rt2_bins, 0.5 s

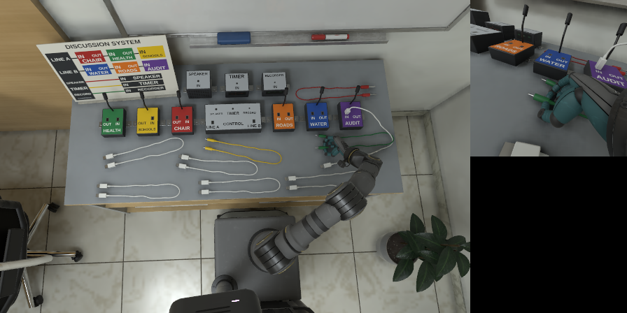R 441 -249 -2, 2 57 -82, 100 -2 0, 1, tips 15 28 90, 16 47 91, 5 37 57. Base. Camera 113 136 1280, 23 -2 -97, -4 -100 2

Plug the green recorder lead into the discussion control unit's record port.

0 121 159 157 126 149 147 254 128 128 128 128 128 128 128 128 126 128 128 128
